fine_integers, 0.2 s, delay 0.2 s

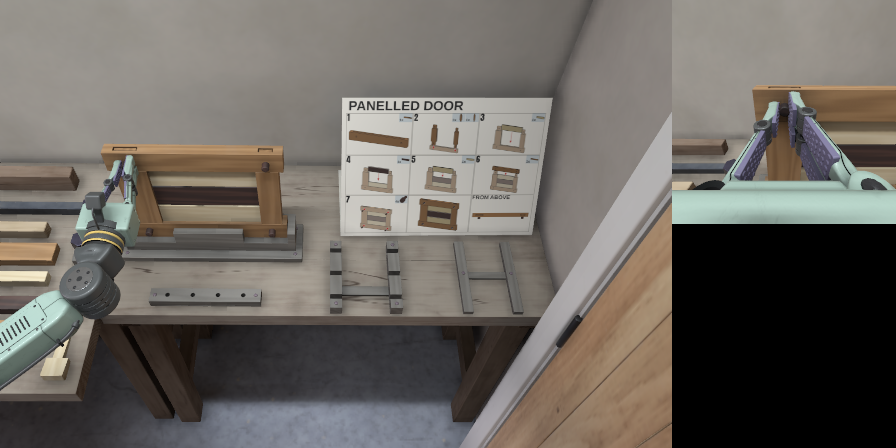R 869 -25 262, 98 -18 -1, -18 -98 0, 11. Base. Camera 105 -246 1078, 58 -13 -81, -18 -98 2
86933,-2470,26190,21358,-1944,21157,1085,0,0,0

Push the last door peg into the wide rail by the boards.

86402,-2385,26090,21151,-1948,21366,2405,0,0,0
